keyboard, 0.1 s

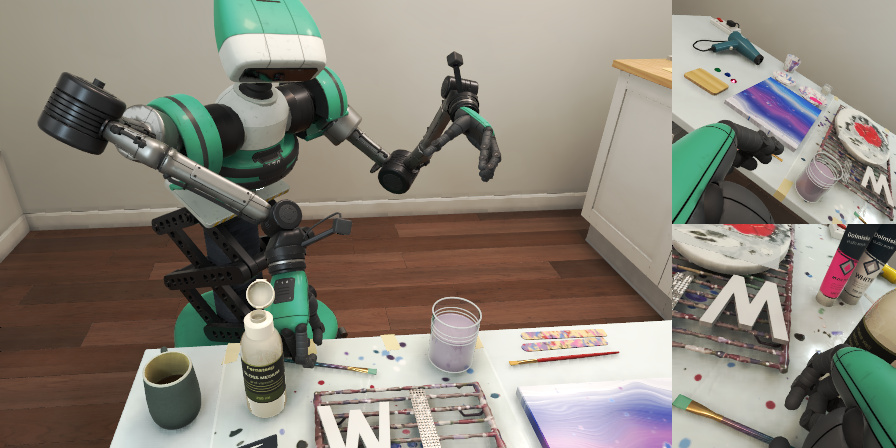R -33 561 575, 32 95 -6, -18 0 -98, 13, tips 17 27 106, 17 67 108, 6 43 74, -10 40 66, -22 39 60. L 226 354 877, -59 47 -65, -75 -1 67, 96, tips 15 12 123, 21 -106 124, 4 -106 125, -13 -107 122, -28 -104 102. Camera 590, 0 49 87, 100 0 0

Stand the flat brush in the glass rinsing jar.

R> a7 f4 w1
